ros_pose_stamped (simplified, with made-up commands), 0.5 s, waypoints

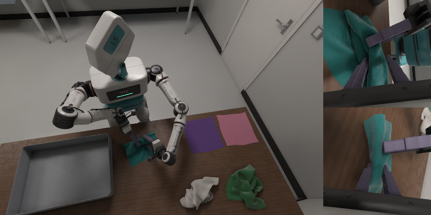R 400 -6 838, 62 28 -73, 76 0 64, 27. L 407 51 854, -74 -27 -61, -64 0 77, 53. Base. Camera 752 -38 1888, -46 23 -86, 35 93 6
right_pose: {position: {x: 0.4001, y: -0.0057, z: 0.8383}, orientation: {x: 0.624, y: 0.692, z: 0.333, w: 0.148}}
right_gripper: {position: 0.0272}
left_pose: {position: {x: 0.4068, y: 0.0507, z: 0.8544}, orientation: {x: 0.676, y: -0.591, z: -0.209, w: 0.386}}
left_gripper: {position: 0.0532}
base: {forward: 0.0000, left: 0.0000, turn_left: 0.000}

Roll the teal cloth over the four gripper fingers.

right_pose: {position: {x: 0.3998, y: -0.0057, z: 0.8386}, orientation: {x: 0.624, y: 0.691, z: 0.334, w: 0.146}}
right_gripper: {position: 0.0179}
left_pose: {position: {x: 0.3990, y: 0.0527, z: 0.8677}, orientation: {x: 0.677, y: -0.591, z: -0.207, w: 0.387}}
left_gripper: {position: 0.0921}
